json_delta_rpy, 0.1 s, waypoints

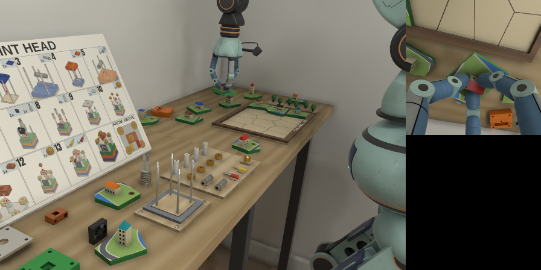R 479 -27 103, 1 0 -100, 28 96 0, 14, tips 0 -15 146, 13 7 146, -13 7 146. Base. Camera -28 1026 380, 45 -82 -36, -86 -50 7

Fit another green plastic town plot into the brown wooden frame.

{"arm": {"position": {"x": -38.5, "y": 37.5, "z": -1.4}, "rotation": {"roll": 0.1, "pitch": 0.3, "yaw": 14.0}, "grip": 0.00, "thumb": {"thumb_x": 0.0, "thumb_y": 6.0, "thumb_z": -2.8}, "index": {"index_x": -9.9, "index_y": -4.9, "index_z": -5.1}, "middle": {"middle_x": 10.1, "middle_y": -5.1, "middle_z": -5.5}}, "base": {"forward": -0.1, "left": 0.0, "turn_left": 0.0}}
